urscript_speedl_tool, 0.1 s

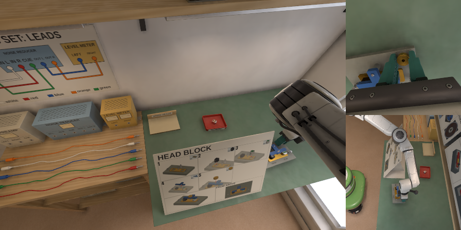R 548 645 309, 0 100 0, 96 0 29, 25. Base. Camera 681, 0 80 60, 100 0 0

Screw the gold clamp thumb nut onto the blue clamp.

speedl(in_tool([0.001, 0.000, -0.025, 0.00, 0.00, 0.00]), a=5)
rq_move(209)
set_base([0.000, 0.000, 0.00])
